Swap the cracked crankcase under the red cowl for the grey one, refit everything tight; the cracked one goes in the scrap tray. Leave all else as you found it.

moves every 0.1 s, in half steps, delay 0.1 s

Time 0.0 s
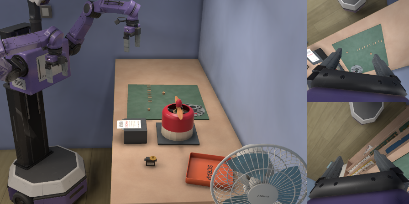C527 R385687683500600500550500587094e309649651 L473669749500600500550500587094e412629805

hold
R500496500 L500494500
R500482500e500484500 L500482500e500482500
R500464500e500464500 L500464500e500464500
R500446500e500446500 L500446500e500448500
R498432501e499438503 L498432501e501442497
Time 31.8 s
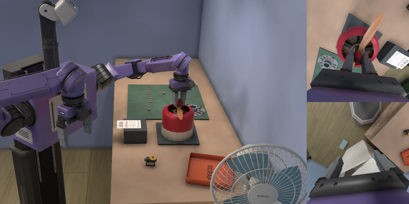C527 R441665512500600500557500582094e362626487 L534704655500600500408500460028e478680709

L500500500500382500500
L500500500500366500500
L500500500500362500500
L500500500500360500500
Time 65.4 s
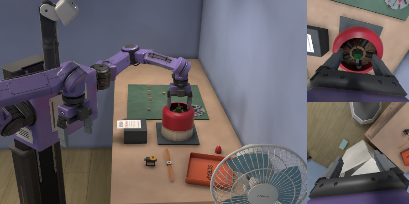C527 R441664512500600500557500582094e362626487 L534710655500600500600500508086e474663712

hold
L500492500
hold
hold
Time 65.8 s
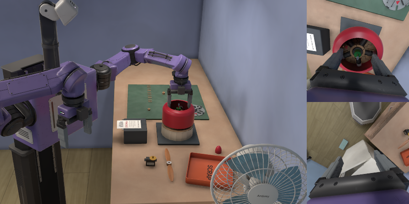C527 R441665512500600500557500582094e362626487 L534708655500600500600500508086e474663712

hold
hold
hold
L500476500
L500450500
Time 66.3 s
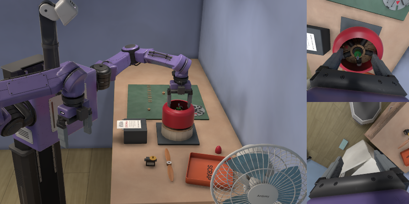C527 R441665512500600500557500582094e362626487 L534707655500600500600501508086e474663712

L500412500
L500388500
L500376498
L497382493
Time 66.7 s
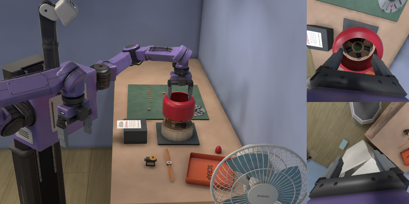C527 R441665512500600500557500582094e362626487 L534692655500600500600500508086e477662711

L489408472
L477438443
L463474410
L453502386
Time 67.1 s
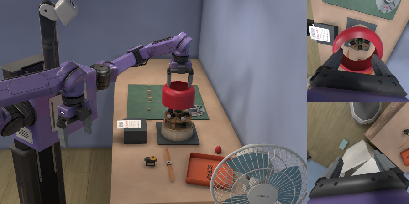C527 R441665512500600500557500582094e362626487 L531679648500600500600500508086e484662706

L445524373
Re502500500 L442538366e562510446
L442544366500500500500
L442546366
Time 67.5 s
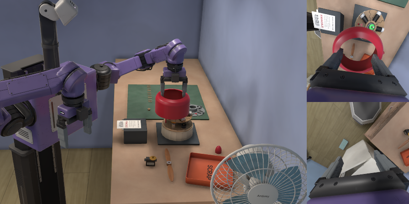C527 R441665512500600500557500582094e362626487 L523684627500600500600500508086e494665698

L442546368
L444548368
L444548368e564518399
L444548367e559522391
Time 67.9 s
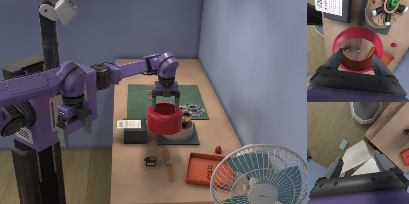C527 R441665512500600500557500582094e362626487 L514692607500600501600500508086e504666684

L442548366e553528379
L442548366e545530378
L442550368e536532374
L444554368e525534368
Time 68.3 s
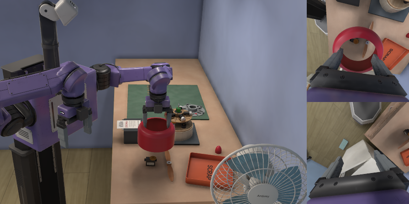C527 R441665512500600500557500582094e362626487 L505699585500600501600500508086e512670665

L445562373
L448570375
L452586388e493558389
L458596403e485570410
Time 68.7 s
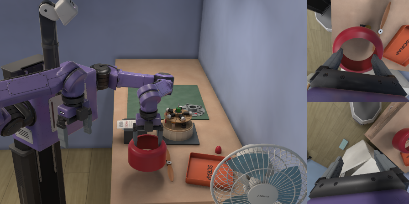C527 R441665512500600500557500582094e362626487 L496710566500600501600500508086e514676645

L469600432e480574438
L483592458e481566468
L493570483e486550489
L499548494
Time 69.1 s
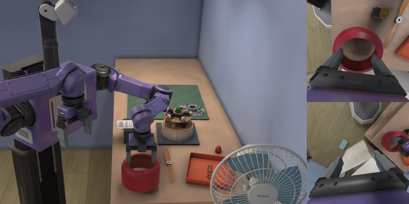C527 R441665512500600500557500582094e362626487 L492725557500600501600500508086e511687637

hold
hold
hold
hold
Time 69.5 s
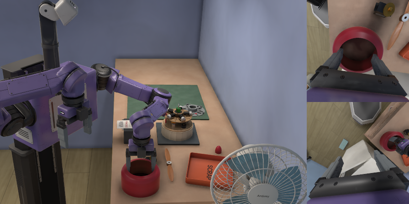C527 R441665512500600500557500582094e362626487 L492728557500600500600500508086e511689637

L502502502500500500490
L502502502500500500490
L500500500500500500496
L500500500
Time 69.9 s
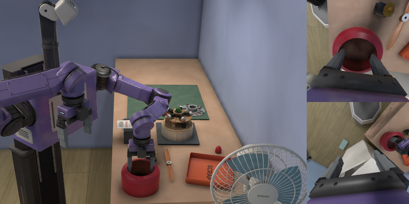C527 R441665512500600500557500582094e362626487 L493728557500600500600500508072e511689637

hold
hold
L500482500
L501462504
L511446520500498500500e511466516
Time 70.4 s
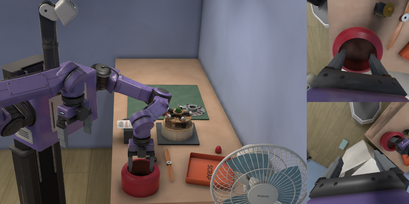C527 R441665512500600500557500582094e362626487 L493726557500600500600500508072e511687637

L523444545500496500500e513464541
L540450574500492500500e512468571
L552456598500490500460e509470601
L559466616502490500460e501474622
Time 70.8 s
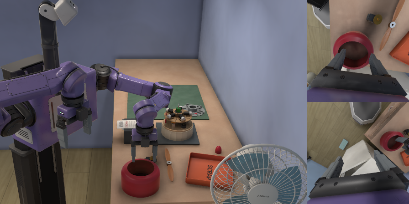C527 R441665512500600500557500582094e362626487 L497717566500600500599500511067e513682646

L564472623502490500463e492476630
L563478627502490500500e480480628
L565482627502488500500
L565484627502488500500
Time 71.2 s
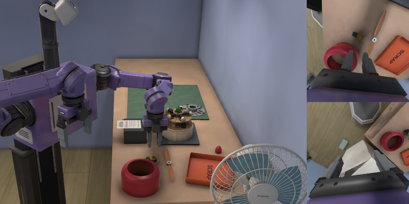C527 R441665512500600500557500582094e362626487 L508713585500600500599500517030e511679667

L565484627502488500500
L565484627502490500500e445474616
L565482627500490500500e439472609
L565484627502490500500e436464603
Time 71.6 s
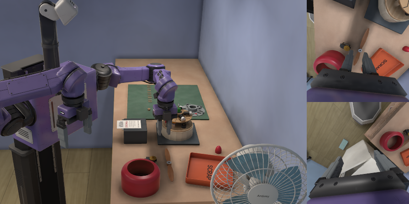C527 R441665512500600500557500582094e362625487 L518711605499600499597501523030e503674686

L565484627502488500500
L565484627502488500500
L566486625500488500500
L564488623500490498500
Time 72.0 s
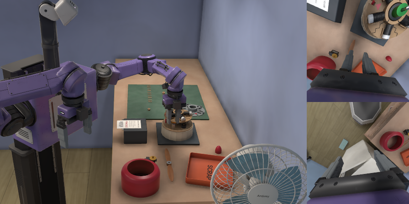C527 R441665512500600500557500582094e362626487 L528708625499600500596501529030e492667700

L559492616500490498500
L546498595502492498500
L534504571502494500500
L521506540
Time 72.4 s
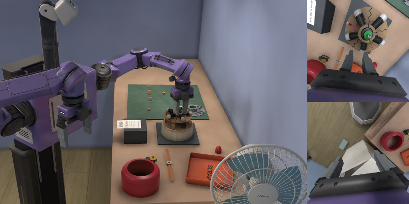C527 R441665512500600500557500582094e362626487 L537708642500600500594500533030e484664706

hold
hold
hold
hold
L498512500500498500500
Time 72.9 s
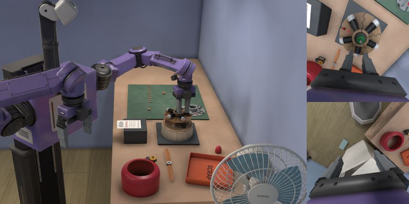C527 R441665512500600500557500582094e362626487 L538708644500600500594500534030e483664707

L500524500
L500536500
L500540500
L500536500
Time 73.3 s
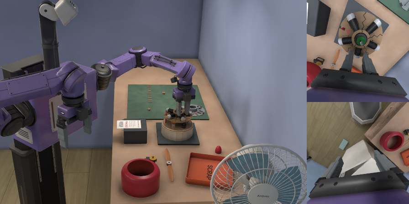C527 R441665512500600500557500582094e362626487 L538713644499600500594500535030e483664707

L500526500
hold
L500506500
hold
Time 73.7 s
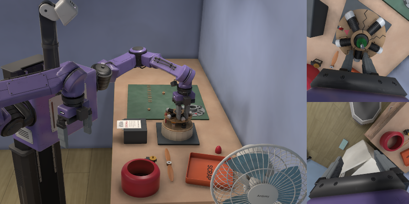C527 R441665512500600500557500582094e362626487 L538716644499600500594500535030e483664707

hold
hold
L498500500500500500486
hold
hold
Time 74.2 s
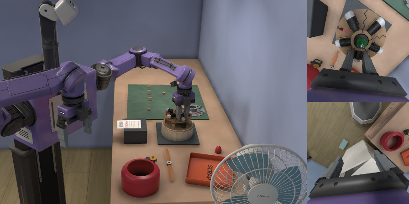C527 R441665512500600500557500582094e362626487 L538716644500600500594500535019e483664707

L500500500
hold
L500500500500500500496
hold
L500500500
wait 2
L500480500
L500456502
L501422504500506500500
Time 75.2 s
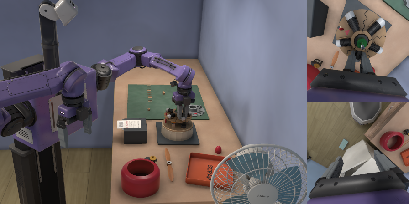C527 R441665512500600500557500582094e362626487 L538714644500600500594500535019e483664707

L502400511500514500500
L509394528500520500500
L514408549500524500500
L523446579500524500500
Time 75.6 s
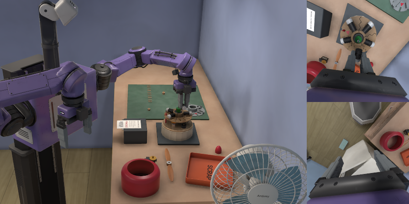C527 R441665512500600500557500582094e362626487 L539698648500600500596500526019e483663707

L527486600500526500500
L531526613500526500500e451486528
L533554617500528500500
L533570617502528498500
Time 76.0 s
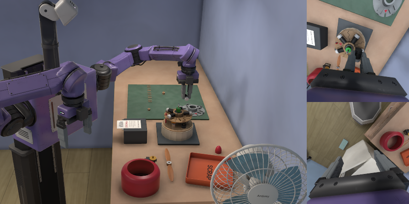C527 R441665512500600500557500582094e362626487 L544699664499600499599501512019e477662711

L533578613502528498500
L532580611500528498500
L532582611500528498500
L530584611500530498500
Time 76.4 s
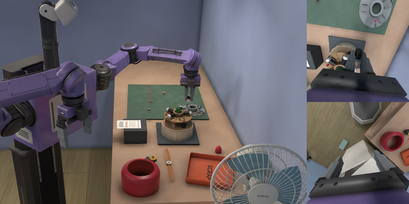C527 R441665512500600500557500582094e362626487 L549711682499600500600501497019e472662713

L530586609500530498500
L529586602502528498500
L527586592502526498500
L520574570502522498500
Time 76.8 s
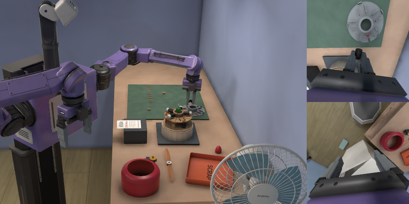C527 R441665512500600500557500582094e362626487 L554725699499600500598501481019e472664713

L512560547500516498500
L506536523
L503518509500504500500
L502506502
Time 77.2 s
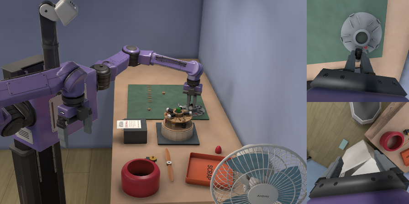C527 R441665512500600500557500582094e362626487 L555733705500600500597500474019e473665713

hold
hold
hold
L500512500
L502526498
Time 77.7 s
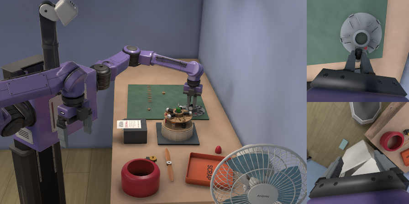C527 R441665512500600500557500582094e362626487 L555733705500600500597500474019e473665713

L502534498
L502534498
L502530500
L500526500
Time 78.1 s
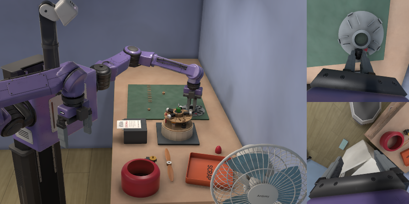C527 R441665512500600500557500582094e362626487 L556738704499600500597501474019e474666712

hold
L500508500
hold
hold
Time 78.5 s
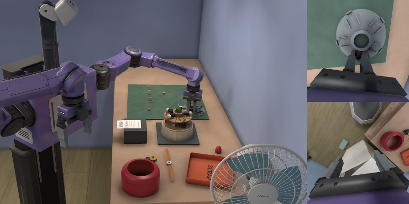C527 R441665512500600500557500582094e362626487 L556741705500600500597500474019e475666712

hold
L500500500500500500514
hold
hold
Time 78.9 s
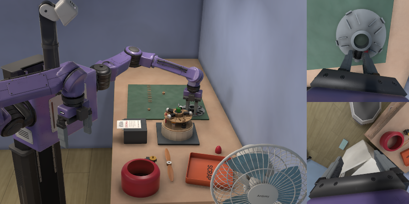C527 R441665512500600500557500582094e362626487 L556741705500600500597500474033e475666712

hold
hold
hold
hold
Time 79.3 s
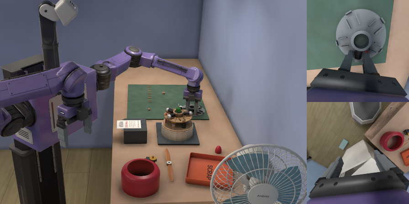C527 R441665512500600500557500582094e362626487 L556741705500600500597500474033e475666712

hold
hold
hold
L498480500
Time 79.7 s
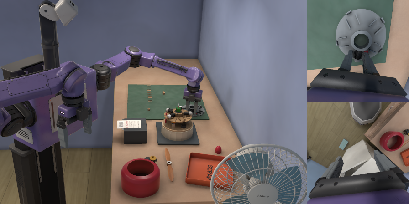C527 R441665512500600500557500582094e362626487 L556741705500600500597500474033e475666712

L498458498
L494424489
L490402476
L477390455500502500500
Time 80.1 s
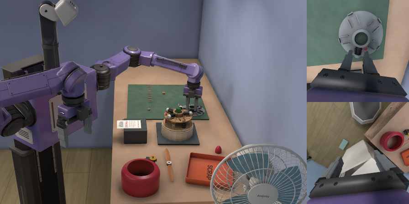C527 R441665512500600500557500582094e362626487 L555732703500600500597500474033e473665713

L468392436500502500497e474480510
L458404414
L452418400
L446434389
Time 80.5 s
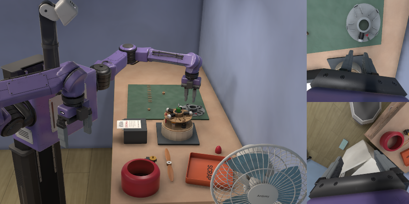C527 R441665512500600500557500582094e362626487 L550716691500600500596500473030e469662715

L445444385
L445456385
L448466392
L456486413
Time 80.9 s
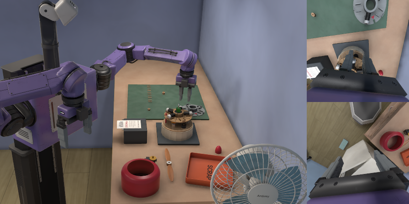C527 R441665512500600500557500582094e362626487 L541708674501600500596500473030e468661715

L468502438
L482510464
hold
hold
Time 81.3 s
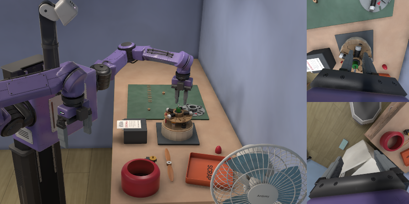C527 R441665512500600500557500582094e362626487 L537708666500600500596500473030e469661714

hold
hold
L500512500
L500524500
L500536500
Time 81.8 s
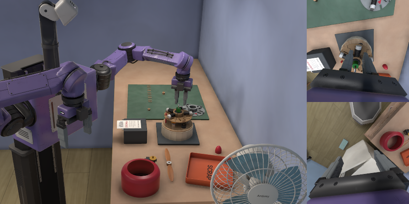C527 R441665512500600500557500582094e362626487 L537709666500600500596500473030e469661714

L500540500
L500534500
L500526500
hold
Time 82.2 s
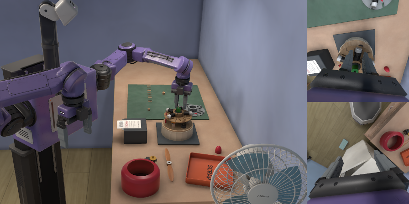C527 R441665512500600500557500582094e362626487 L537715666500600500596500473030e469662714

hold
hold
hold
L498500500500500500485
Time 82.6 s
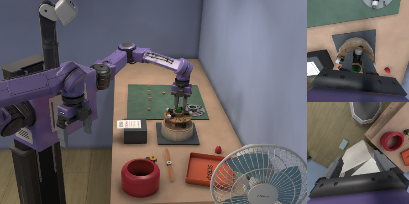C527 R441665512500600500557500582094e362626487 L537716666500600500596500473030e469662714

hold
hold
L500500500
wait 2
L500482500
L500462502
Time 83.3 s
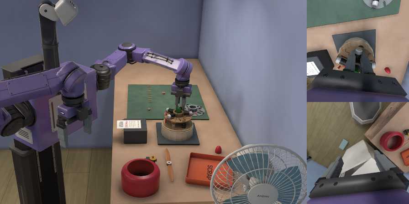C527 R441665512500600500557500582094e362626487 L537716666500600500596500473019e469662714

L503450509500498500500
L506450521500492500500
L515468551500484500500
L525490581500476500500
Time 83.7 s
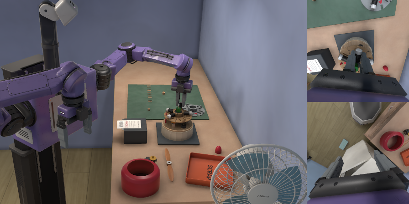C527 R441665512500600500557500582094e362626487 L538709667500600500597500475019e468661715

L530512607500472500500
L534528620500468500500
L535536626502466500500
L537542626502464498500
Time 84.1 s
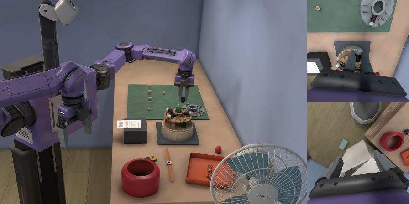C527 R441665512500600500557500582094e362626487 L542710684499600499600500491019e465661716

L537544628502464498500
L537548628502464498500
L535550626502464498500
L536556622500464498500
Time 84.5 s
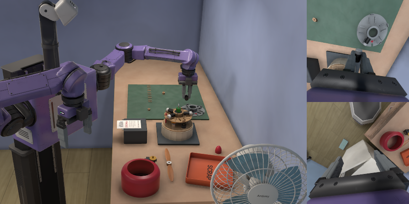C527 R441665512500600500557500582094e362626487 L548718704499600500599501511019e466663716

L533562613502466498500
L529566602502468498500
L521562577502474498500
L514552551502480498500
